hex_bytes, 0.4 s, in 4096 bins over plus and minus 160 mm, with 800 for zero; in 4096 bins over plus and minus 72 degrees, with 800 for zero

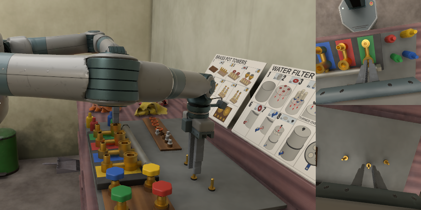R 128 405 818, 0 100 0, 29 0 -96, 28. L -159 356 1120, 0 100 0, -29 0 96, 7. Base. Camera 1277, 1 25 97, 100 -4 0

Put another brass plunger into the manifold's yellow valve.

7FD807800800800800FFF8078038048007F8801D8A800800800
